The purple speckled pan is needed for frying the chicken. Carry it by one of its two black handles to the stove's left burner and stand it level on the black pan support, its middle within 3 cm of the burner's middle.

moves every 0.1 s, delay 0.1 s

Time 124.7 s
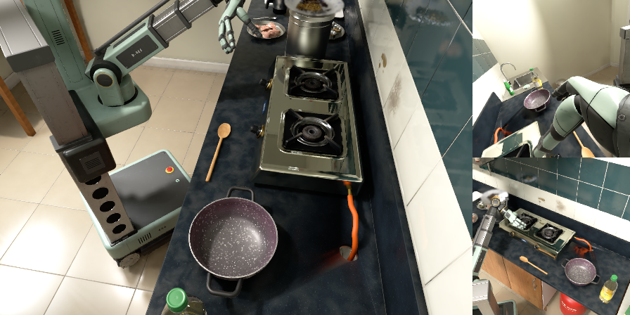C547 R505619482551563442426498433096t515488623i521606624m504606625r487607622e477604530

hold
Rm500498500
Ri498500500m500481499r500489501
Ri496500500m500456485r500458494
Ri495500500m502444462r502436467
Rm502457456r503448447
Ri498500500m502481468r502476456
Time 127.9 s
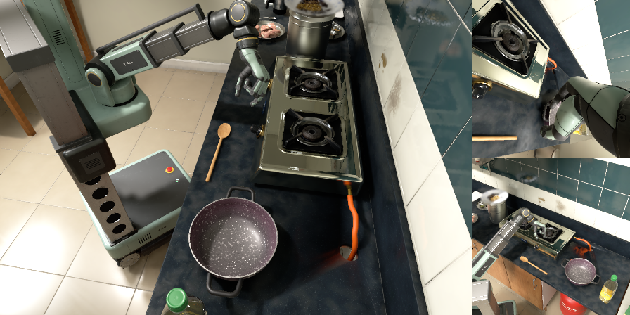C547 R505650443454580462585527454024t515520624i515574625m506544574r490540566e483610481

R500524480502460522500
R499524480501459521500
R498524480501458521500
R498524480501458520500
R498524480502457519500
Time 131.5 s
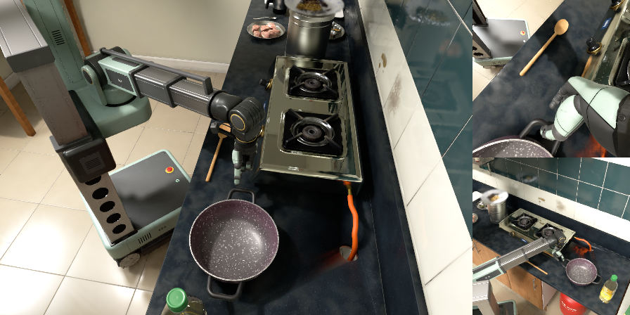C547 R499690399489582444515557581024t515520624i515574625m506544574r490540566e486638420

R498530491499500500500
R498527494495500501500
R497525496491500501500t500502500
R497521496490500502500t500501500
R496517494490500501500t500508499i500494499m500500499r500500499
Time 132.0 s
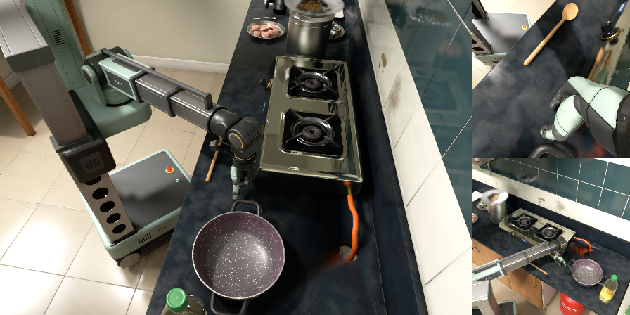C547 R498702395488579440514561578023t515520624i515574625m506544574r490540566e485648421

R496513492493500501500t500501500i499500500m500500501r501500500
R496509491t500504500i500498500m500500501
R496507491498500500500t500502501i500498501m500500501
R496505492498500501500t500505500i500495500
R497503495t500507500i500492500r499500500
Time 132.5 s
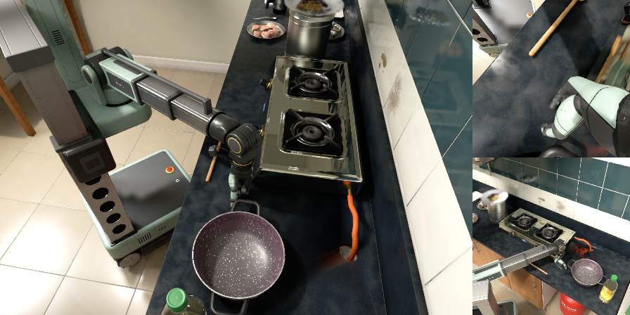C547 R496707391488574434514567573016t515526625i515570625m506543575r491540566e484653421

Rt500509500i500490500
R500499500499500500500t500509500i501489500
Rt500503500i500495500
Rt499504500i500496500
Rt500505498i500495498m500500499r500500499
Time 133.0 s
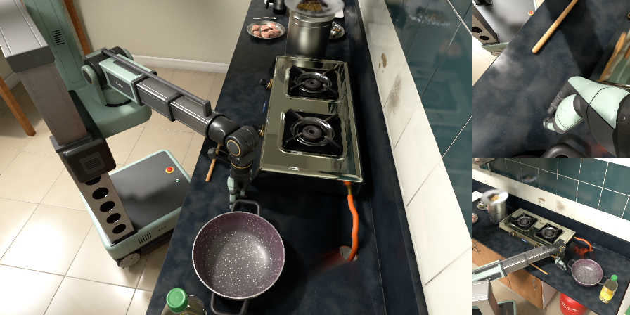C547 R495707390487573433513568572001t515535624i516559625m506543575r490540566e483653421

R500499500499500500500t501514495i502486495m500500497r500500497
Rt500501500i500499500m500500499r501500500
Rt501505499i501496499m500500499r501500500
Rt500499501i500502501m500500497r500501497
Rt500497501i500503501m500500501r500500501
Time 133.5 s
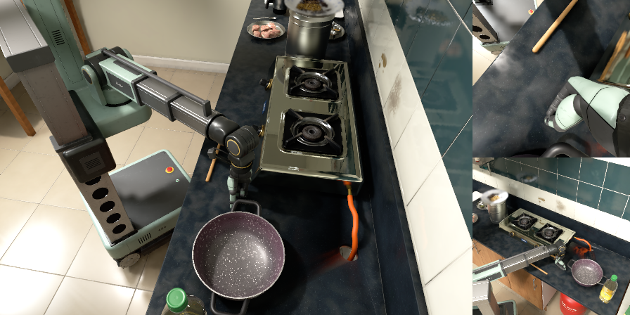C547 R495707390487572432513569571000t515541623i517553624m506543573r491540565e483653421

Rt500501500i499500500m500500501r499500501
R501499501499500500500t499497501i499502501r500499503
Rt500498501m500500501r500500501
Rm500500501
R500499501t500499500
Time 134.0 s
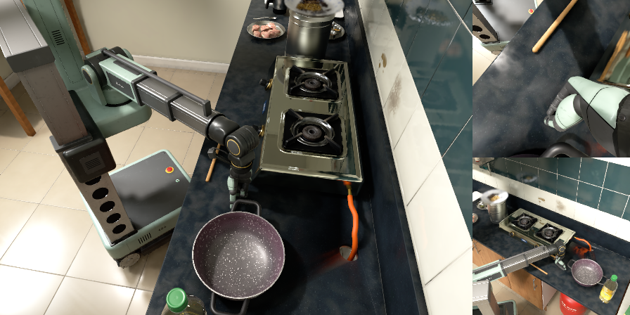C547 R495707390487572432513569571000t515537624i516557626m506543574r490540566e483653421

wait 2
R501496504501500500500t500497500i500503500
R502491508502500500500t500493500i499506500
R503485513504501500500t500490500i499509500
R503479517505501499500t500489500i499511500
R504474519505500499500t500488500i500512500
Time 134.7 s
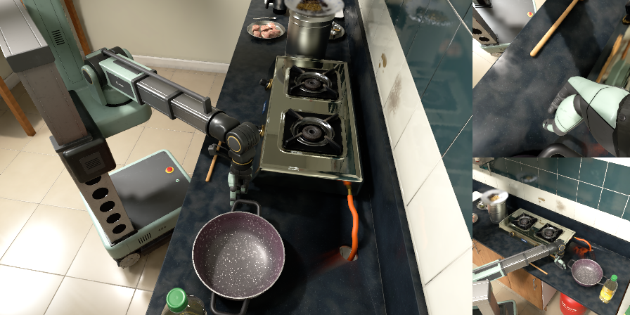C547 R496704393487574435514567573011t515528624i515565625m506544574r490540566e484650422

R505470518504500499500i500509500
R507470514503500500500
R510471507
R512475500500500500500
R514480494498500500500
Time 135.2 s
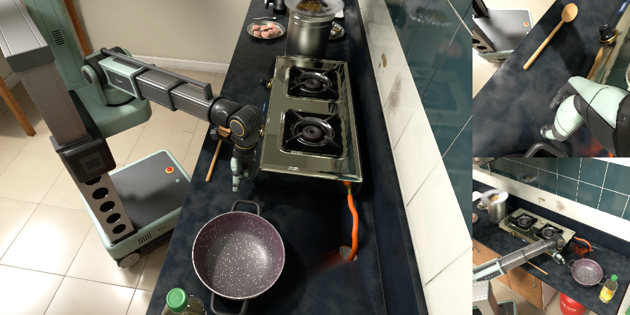C547 R499691397488577437514564576024t515520624i515574625m506544574r490540566e486640424

R513488489497500500500
R512496486497500501500
R508504484
R504511484498500501500
R500517483
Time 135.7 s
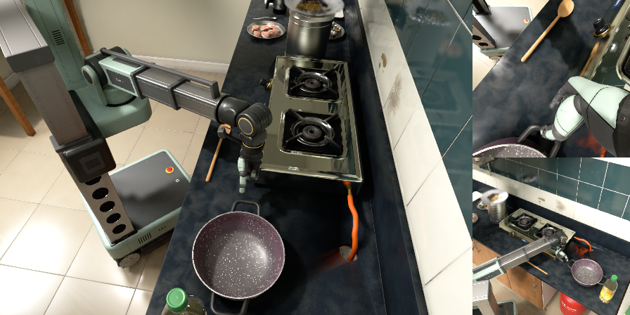C547 R503691391487575435514566574024t515520624i515574625m506544574r490540566e491638420

R498522483499500500500
R497523483
R497524486
R497521488
R496518489t500502500i500498500
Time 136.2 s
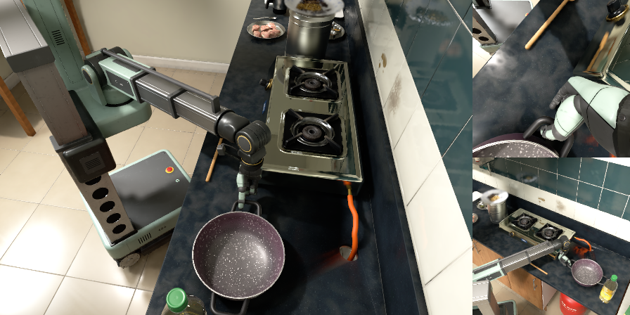C547 R502701384487574435514567573024t515520624i515574625m506544574r490540566e490647414

R495515489t500504500i500497500
R495513489t501511498i501490498m500500498r500500498
R495510489t500502500i500498500m499500500r500500501
R496508490t500503500i500497500m500500501r500500501
R496506491499500500500t500501501i499499501r500500501
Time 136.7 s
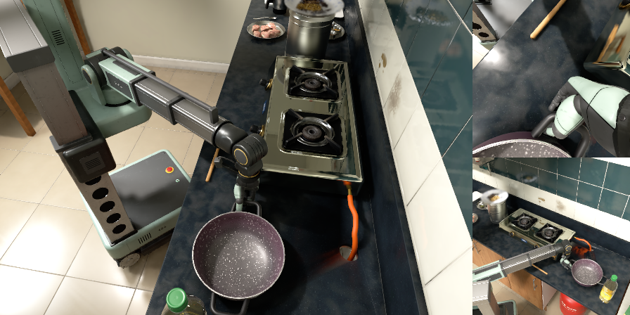C547 R500706380487574434514567573015t515526624i516569625m506543574r490541565e488652410

R496505492498500500500t500504500i499495500
R497503494t500499500i500492500
R498502496i501490500
R499501498499500500500t501507499i501495499m500500499r500499500
Rt502518496i502489495m500500497r500500498
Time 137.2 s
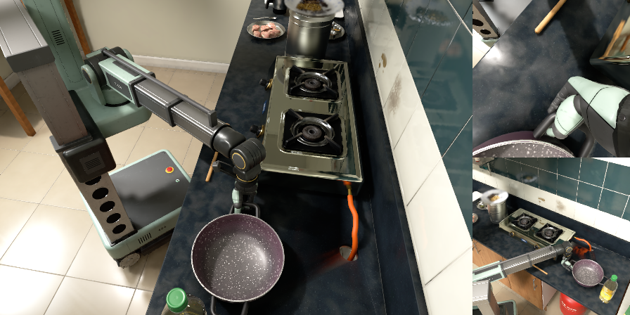C547 R499707378487573433513568572011t514525624i516559625m506543574r490541566e488653409

Rt503529491i503481490r500500497
Rt504529489i504479489m500500497r500500497
Rt503523490i503485492m500500497r500500497
R500499502499501499500t503516495i502491497m500500497r500500497
Rt503514495i502493497m500500497r500500497
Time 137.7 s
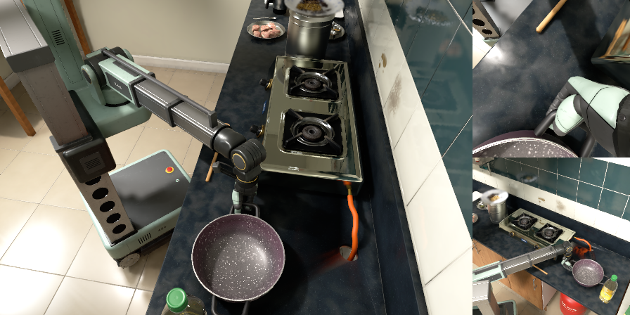C547 R498707377487573433513569572000t515539621i519549621m507544569r490544563e488653409

Rt502508497i500498499m500500497r500500497
Rt502514494i500492496m500500497r500500497
R501499502499500500500t501508497i499497498m500500497
Rt501501500i500502501m500500497r500500498
Rt501500500i500504502m500500497
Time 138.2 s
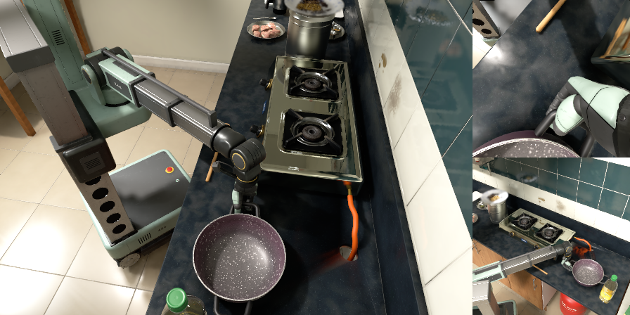C547 R498707377487572432513569571000t515539621i518551622m507544565r490545559e488653409

R500500502t501497501i499505503m500500497r500499498
Rt501503499i499500500m500500499r500498499
Rt502515494i502487493m500500501r500498499
Rt503524489i504479488m500500501
Rt503522490i503483490r500499499
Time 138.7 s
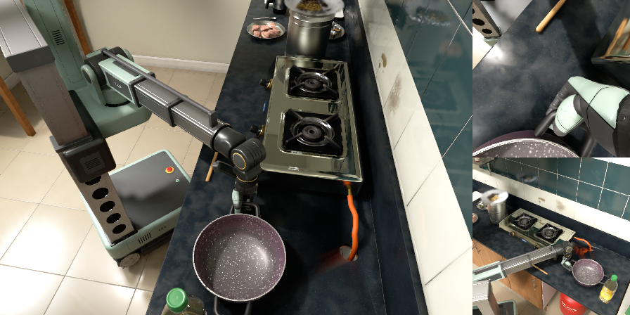C547 R498707377487572432513569571000t515540620i519549621m507544564r489544558e488653409

Rt503513495i501492496m500501498r500500498
Rt503506498i501498499
Rt502504499i501500500
Rt501503499i499501500
Rt501502499i499500500r500499499
hold
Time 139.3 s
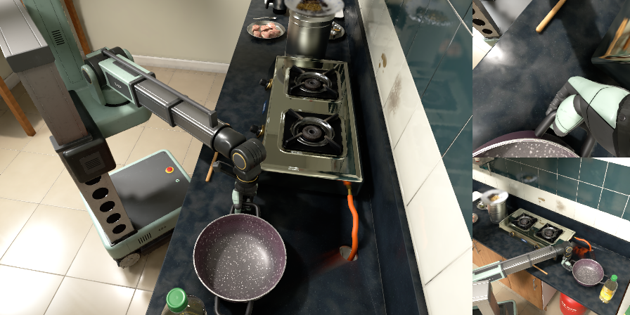C547 R498707377486572432513569571000t514539620i518552622m507545562r489545557e488653409

Rt501501500i500501501
Rt502509497i501494497m500499502r500498500
Rt504520491i504484491
Rt504521491i503483491m500500501r500499499
Rt503514495i503491496m500501498r500500498
Rt503508498i502497499
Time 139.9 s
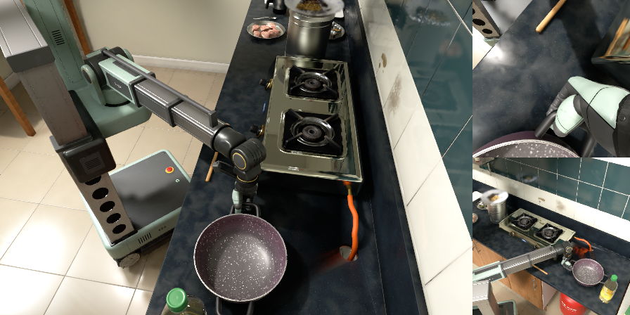C547 R498707377486572432512569571000t514541619i518549620m507545564r489544557e488653409

Rt502508497m500500499r501499499
Rt502509496i499495497
Rt502509496i500495497
Rt502505498i500498499
Rt501503499i499500500
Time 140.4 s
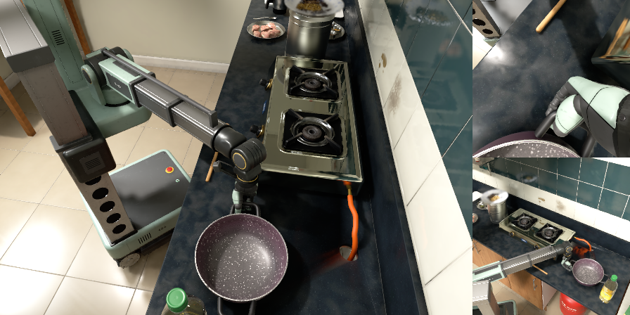C547 R498707377486572432512569571000t514540619i520551621m507545562r490545556e488653409

Rt501502500i499501501
Rt501501500i499502501
hold
Rt502511496i501493496m500500501r500498500
Rt503520491i503483490
Ri503484491
Rt503510496i502494497m500500499r500499499
R500499501499501499500t503507498i502497499
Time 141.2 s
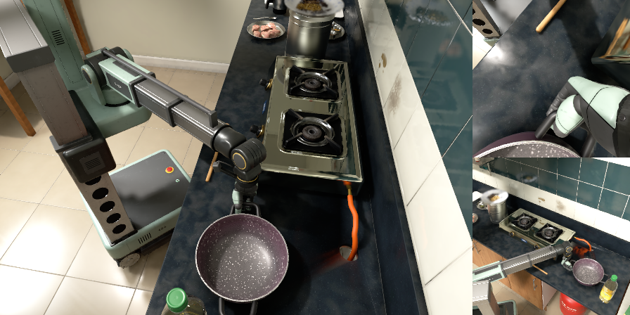C547 R498707377486572432512569571000t513541619i518550620m507545563r490544557e488653409

R500499501498501499500
Rt502505498i500498499
R500499501497500500500t502508497i500495498m500500501
R500499501497500500500t503509496i501494497
R500499500494500500500t502505498i500498499
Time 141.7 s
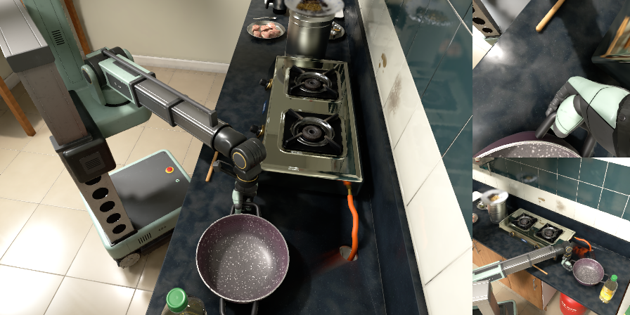C547 R498707377486570430512571569000t514541618i520550620m507545563r490545556e488653410

R500498500492500500500
R499497498487500501500t501504499i499499500
R499496497484500502500t501501500i499501501
R499495497482500503500t502502500
R499495497482501504500t501500500i499502501
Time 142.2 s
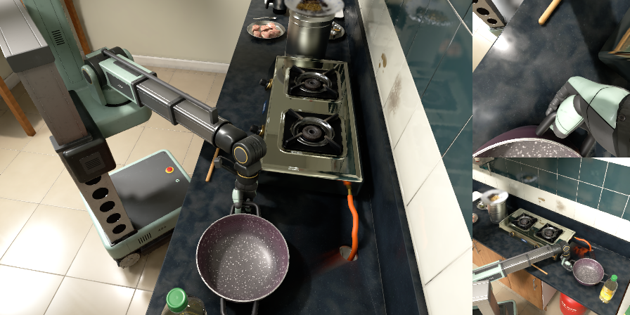C547 R498706375484556418509583555000t514540619i519552622m507545563r490544556e488655417

R499495497483500505500t502507498i501496498r500498501
R499495497484500505500t504517492i503485491m500500501
R499495497485500504500t503517492r500499500
R499494498485500504500t502512495i503490495m500500499r500500498
R500492498484500504500t502503499i502499500m500501497r500501498
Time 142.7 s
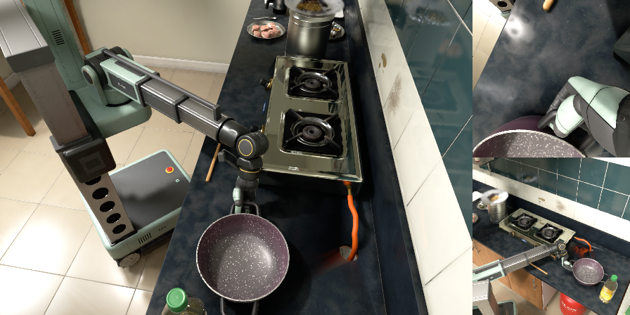C547 R497703373481537409504593537000t513543618i517551620m507545563r490544556e490660424

R500489499484499505500t502493502i501506503r500501498
R500485500488499504500t501493502i498504502m500500499r500500499
R500481501t501497501i500497499m500499502r500499500
R500474502498500501500t502508496i503485491r500499501
R500465502t502510496i503482489
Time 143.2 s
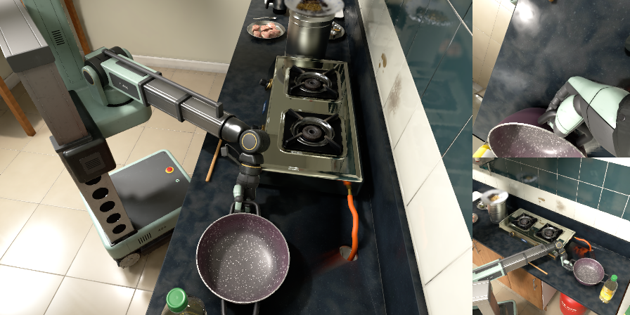C547 R497696372480523405498597524000t515546615i525551621m507545563r490544556e492660429

R500454502i499485491
R501445501t502509497i497488495
R501439501t506510497i504483493
R500440501t505510498r500498499
R500448501t503502503i498482490
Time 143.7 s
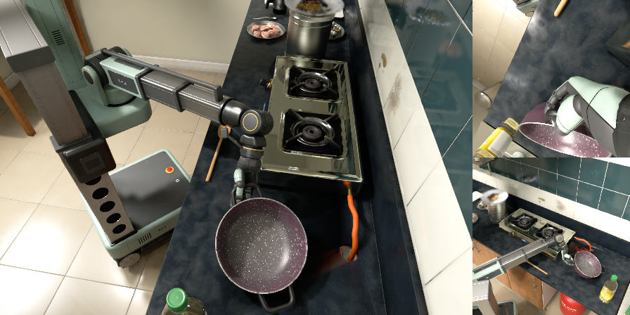C547 R497674372480525405497597526000t509552612i517551621m507546563r489546557e492641428

R501459501497500499500t508504503i504482491
R500476501i505481490
R500486502i504481490
Rt509505502
Ri504481490
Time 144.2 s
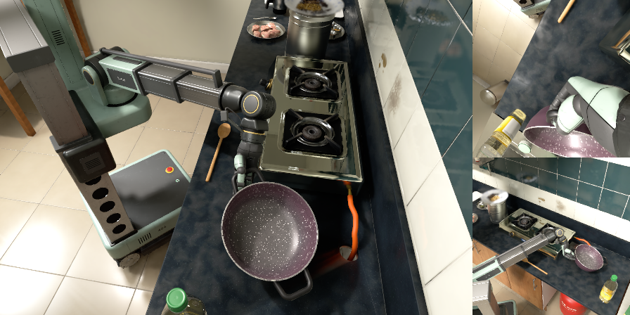C547 R497666372480524405497597525000t509552613i517551621m507546563r489546557e493633428

Ri504480489
hold
R501493506497500498500
R503486512495500498500
R505479525491499498500
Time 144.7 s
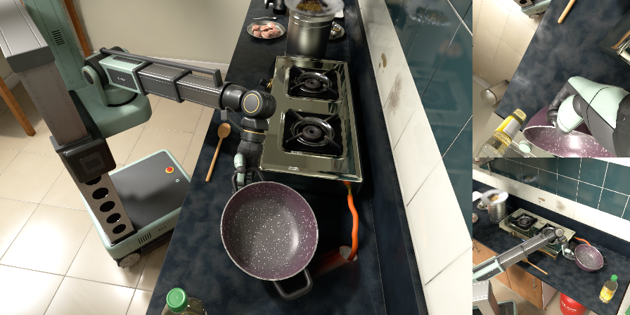C547 R498665373480523405497597524000t509552613i518551622m507546563r489546558e493632430

R508475537488498498500i504479488
R511477551486497497500
R513481561486496497500
R515487568485495497500
R515492571485494498500
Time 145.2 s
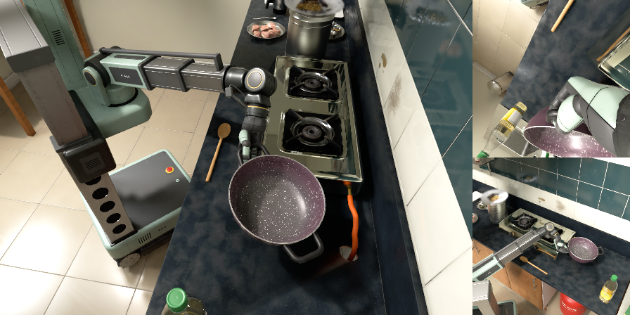C547 R503656396485506401497600507000t509552613i518551622m507546563r489546558e494631453

R515496572485493497500
R515499571486493497500
R515498571488493497500
R516495570492493498500
R517493570496492498500
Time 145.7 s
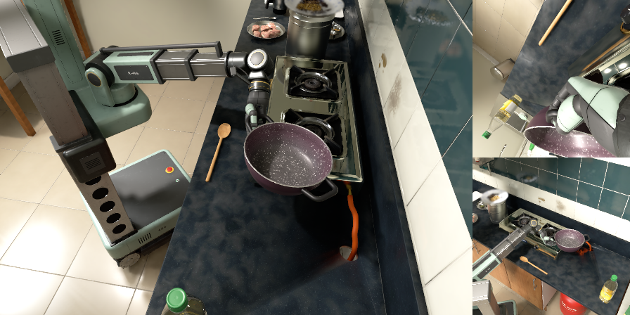C547 R510655423495492400498600492000t509552613i518551622m507547563r489546558e494637483

R518493570498492498500
R518494570498491498500
R518494570498491498500
R518495570499491498500
R518495569499491498500t509504503i504478488
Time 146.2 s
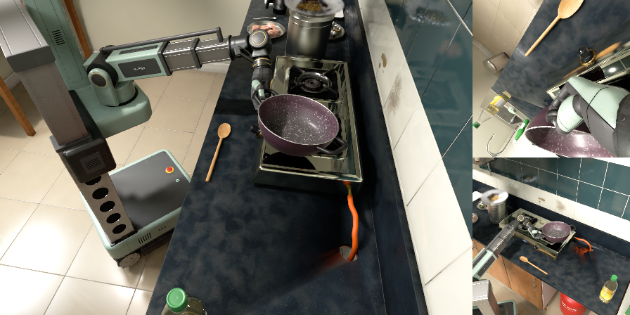C547 R519653455509492401499600492000t509553613i518551622m507547563r489546557e494636508

R519496569499491498500
R519497569499491497500
R520498569499492497500
R520498569499492497500
R521499569499492498500
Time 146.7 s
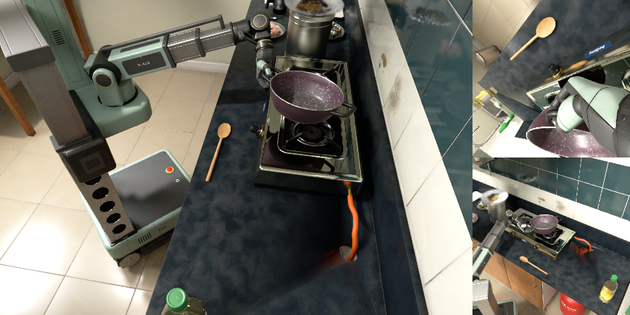C547 R527653481520492402500600492000t509553614i518550622m507547563r489547557e496636531

R521499569499492498500
R521500569499493498500
R521500569499494498500
R522500569499494497500
R522501568499495498500
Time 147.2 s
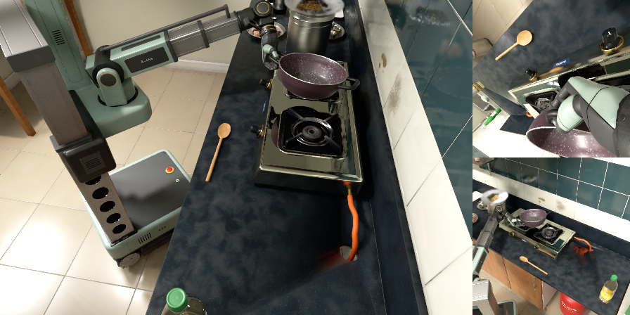C547 R537654512530491405501600491000t509553614i518550622m507547563r489547557e501636555

R522502565499495497500
R520503559
R517505550t510503502i504478486
R514507542
R510510531500500498500
